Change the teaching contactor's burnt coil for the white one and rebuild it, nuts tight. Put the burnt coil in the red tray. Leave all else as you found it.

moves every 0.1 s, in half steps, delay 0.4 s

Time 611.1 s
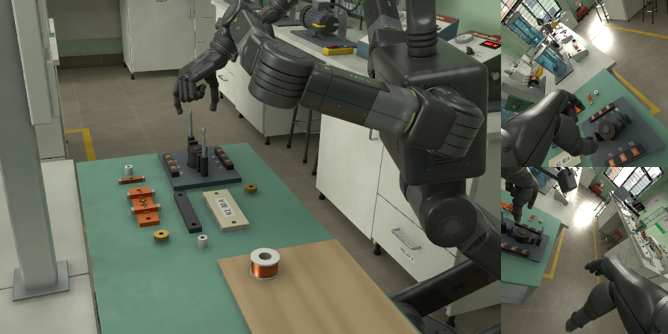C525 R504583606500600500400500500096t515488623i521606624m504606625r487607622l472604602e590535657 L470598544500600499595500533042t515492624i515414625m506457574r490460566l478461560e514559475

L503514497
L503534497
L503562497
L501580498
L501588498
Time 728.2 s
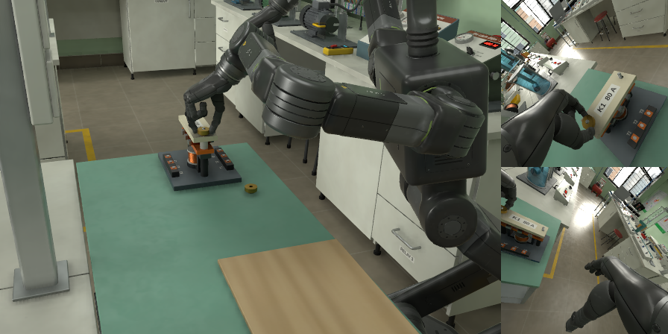C525 R504583606500600500400500500096t515488623i521606624m504606625r487607622l472604602e590535657 L475605528500600500600500490012t517471624i516435625m507454563r489457556l478458551e519562448

L504498498500546500500t495481493e510514474
L503498500502532501500
hold
Lt492481493i503521492
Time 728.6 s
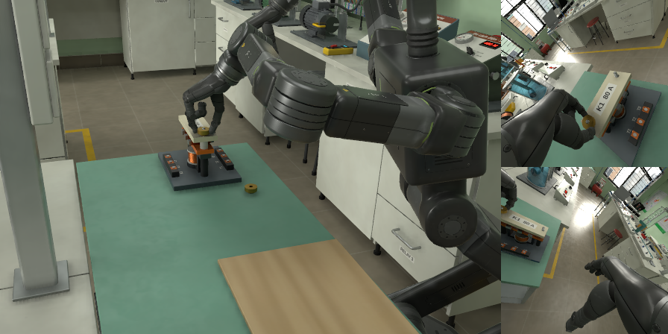C525 R504583606500600500400500500096t515488623i521606624m504606625r487607622l472604602e590535657 L475605527500600500597500474012t519471624i516435625m507454563r489457556l478458551e521565444

hold
hold
Lt496491498i502511497
L504500498t501500500i501500500
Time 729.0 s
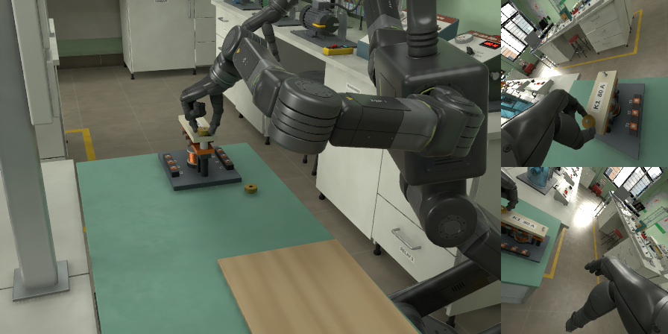C525 R504583606500600500400500500096t515488623i521606624m504606625r487607622l472604602e590535657 L475605527499600500590501457011t520471624i516435625m507454563r489457556l478458551e521566441

Lt500501500i500499500
Lt500502500i500499500
L501498498t499502500i500499500
L501496498t499503500i500499500
L503482497t498506500i501494500m500501504r500500503l501502502
L508466494500498500500t497506500m500502507r500501504l500501503
L519462490500486500500t496505500i500496500m500502507r500502507l501502505
